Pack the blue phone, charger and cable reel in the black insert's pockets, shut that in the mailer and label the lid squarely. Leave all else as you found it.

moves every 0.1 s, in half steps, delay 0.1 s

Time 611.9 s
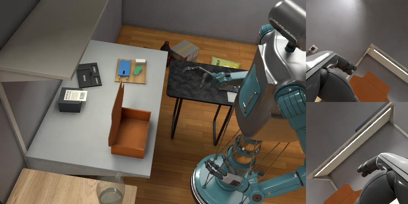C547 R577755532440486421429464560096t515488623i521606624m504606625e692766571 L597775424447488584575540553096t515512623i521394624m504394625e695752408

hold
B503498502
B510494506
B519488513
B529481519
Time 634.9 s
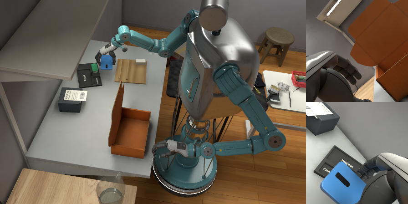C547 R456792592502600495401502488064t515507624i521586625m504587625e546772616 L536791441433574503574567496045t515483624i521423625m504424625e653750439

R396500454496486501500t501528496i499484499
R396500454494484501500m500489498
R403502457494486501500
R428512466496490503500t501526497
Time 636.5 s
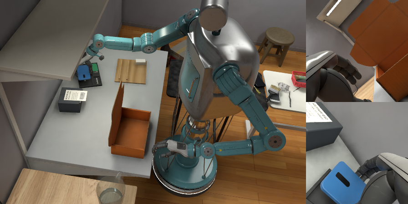C547 R427803579504600494404502473064t515507624i521586625m504587625e519755600 L536791441433574503574567496045t515483624i521423625m504424625e653750439

R500518500
R500508500502500500500
hold
hold
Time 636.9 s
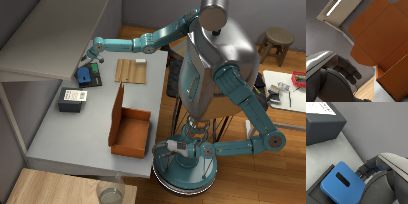C547 R427807579504600496404502473064t515507624i521586625m504587625e519755599 L536791441433574503574567496045t515483624i521423625m504424625e653750439

hold
R502502500
R504506501
R506508501
R504510501
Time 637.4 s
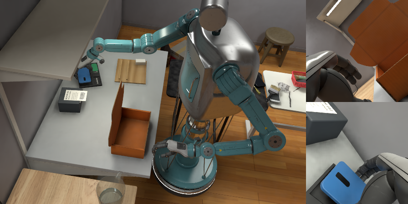C547 R427808579504600497404502473064t515507624i521586625m504587625e519755599 L536791441433574503574567496045t515483624i521423625m504424625e653750439

R502510502
R500510500
R500510500
R500510500
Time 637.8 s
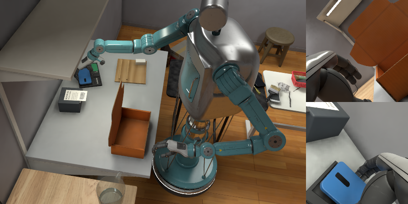C547 R427810579503600496404502473064t515507624i521586625m504587625e519756599 L536791441433574503574567496045t515483624i521423625m504424625e653750439

hold
R502498500
hold
hold
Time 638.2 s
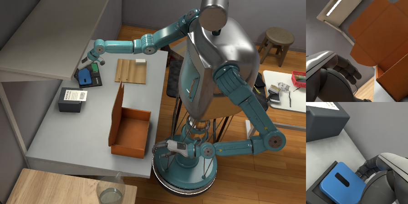C547 R427810579503600497404502473064t515507624i521586625m504587625e519756599 L536791441433574503574567496045t515483624i521423625m504424625e653750439

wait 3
Rt501513499i500492500m500495499
Rt500501500i500499500m500499500
Rt500499500i500501500m500501500
Rt500499500i500502500m500502500
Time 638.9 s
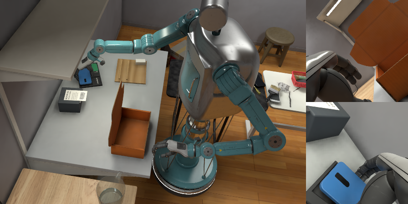C547 R428810579503600497404502473067t515505624i521587625m504587625e519756599 L536791441433574503574567496045t515483624i521423625m504424625e653750439

R500500500t500499500i500502500m500503500
Rt500498500i500503500m500503500
Rt500496500i500504500m500504500
Rt500497500m500502500
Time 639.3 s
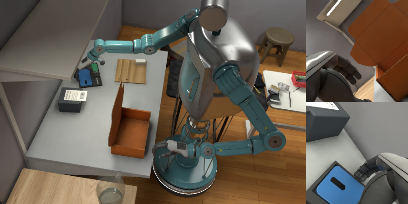C547 R428810579503600497404502473072t515503624i521590625m504590625e519756599 L536791441433574503574567496045t515483624i521423625m504424625e653750439

Ri500501500
hold
Rt500501500
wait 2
R500472500500496500500
R503444504500492502500
R517426513503484505500
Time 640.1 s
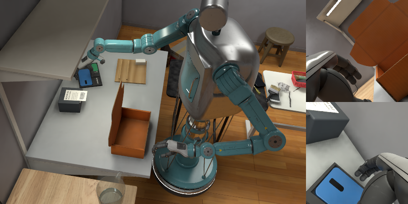C547 R427806579503600497404502471075t515502624i521592625m504592625e519756600 L535791441433574503574567496045t515483624i521423625m504424625e653750439

R539430520506476507500
R559454530506470509500
R574482540506466509500
R583496544506464511500
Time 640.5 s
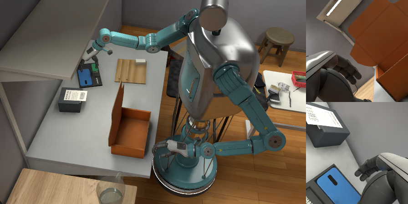C547 R436795584497600501411498455075t515502624i521592625m504592625e525760608 L536791441433574503574567496045t515483624i521423625m504424625e653750439

R583498544506464511500
R585500544506464509500
R583500544506464509500
R583502544508462511500
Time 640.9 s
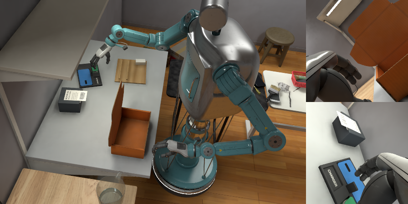C547 R453794593488599504425494434075t515502624i521592625m504592625e540766623 L536791441433574503574567496045t515483624i521423625m504424625e653750439

R583500546508462511500
R583500546506464509500e575492556
R583500546506464509500e576488550
R583502544506464509500e577484545
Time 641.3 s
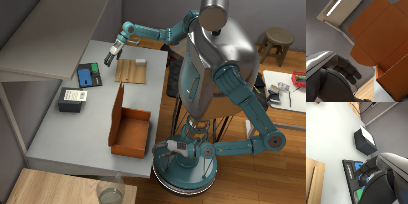C547 R470794603479598504445492417075t515502624i521592625m504592625e556765636 L536791441433574503574567496045t515483624i521423625m504424625e653750439

R583500546506464511500e576480543
R583500546506464511500e577478537
R581500546508464511500e574478530
R581500546508464511500e572478522
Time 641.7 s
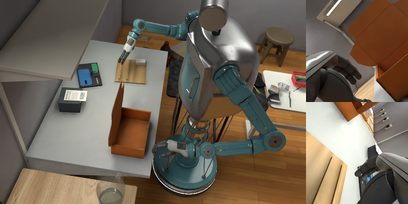C547 R487794612470595503469493405075t515502624i521592625m504592625e572761645 L536791441433574503574567496045t515483624i521423625m504424625e653750439

R583502546508464509500e570480514
R583502546506464509500
R581502546506464511500
R575500544506468509500
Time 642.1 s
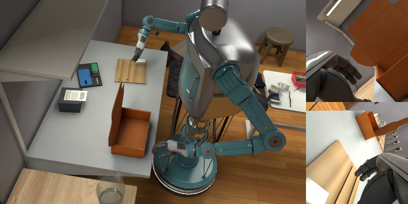C547 R504793621462593498495496400075t515502624i521592625m504592625e587757648 L536791441433574503574567496045t515483624i521423625m504424625e653750439

R563500538506472507500
R537502523
R512502510502494502500
hold
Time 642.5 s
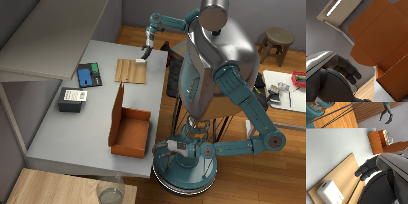C547 R514793627458591495511499401075t515502624i521592625m504592625e597754648 L536791441433574503574567496045t515483624i521423625m504424625e653750439

hold
hold
R500526500t500507500i500494500m500494500
R498550498t500512500i500489500m500489500
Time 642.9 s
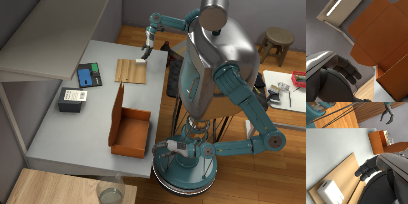C547 R514794627458591495511500401074t515502624i521592625m504592625e597754648 L536791441433574503574567496045t515483624i521423625m504424625e653750439

R493558497t500511500i500488500m500488500
R490552500t500507500i500496500m500498500
R487542499t500500501i500499500m500499500
R487532499t500501500i500498500m500499500
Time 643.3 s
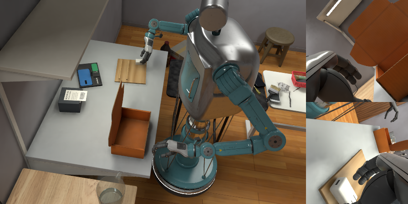C547 R512805627458591495511500401052t515514624i521581625m504582625e596757646 L536791441433574503574567496045t515483624i521423625m504424625e653750439

R492516500t501511499i499491499m500494499
Rt500501500i500498500m500498500
R500500500t500499500m500499500
hold
